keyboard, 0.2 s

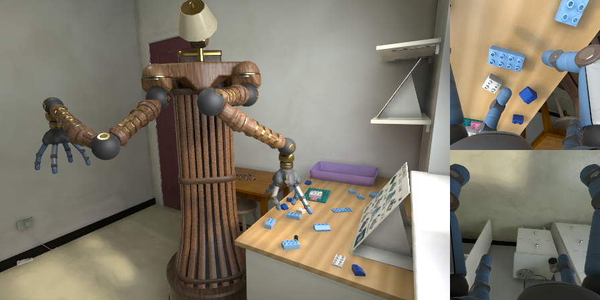R -802 280 1189, 0 100 0, 26 0 -97, 195, tips 0 -110 179, 109 0 179, 0 109 179, -109 0 179. L 276 502 1134, 0 100 0, -85 0 -53, 75, tips 0 48 179, 143 0 160, 0 -47 179, -143 0 160. Base. Camera 566, -1 20 98, 100 4 0

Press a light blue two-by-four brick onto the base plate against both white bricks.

L> a40 f4 s37 q13
